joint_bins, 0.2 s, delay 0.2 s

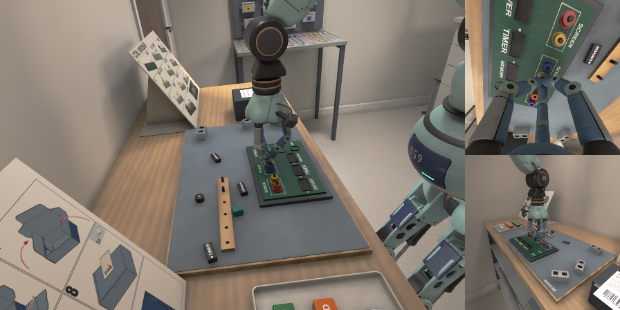R joints -2 29 105 0 39 11, 475 21 63, 0 0 -100, 99 -16 0, 1, tips 0 -8 146, 7 4 146, -8 5 146. Torso joints 289. Base. Camera 567 591 417, -1 -85 -52, -99 7 -9

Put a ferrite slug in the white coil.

128 128 128 128 127 127 35 128 120 128 135 132 128 122 132 128 128 128 128 128
